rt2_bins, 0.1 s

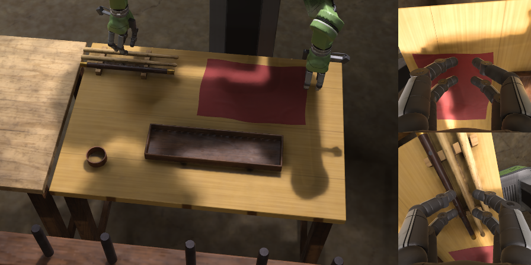R 316 -385 94, 6 -1 -100, -94 33 -6, 25, tips 18 -21 147, 18 20 146, -18 20 146, -18 -20 146. L 419 250 120, -1 -1 -100, 100 -7 -1, 22, tips 18 19 147, 18 -19 146, -18 -19 147, -18 19 147. Base. Camera 1654 54 1589, -56 -8 -83, -13 99 -1

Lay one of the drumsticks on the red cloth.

0 126 128 126 128 126 132 203 128 128 128 128 128 128 128 128 128 128 128 128 128 128 128 128 128 128 210 128 128 128 128 128 128 128 128 128 128 128 128 128 128 128
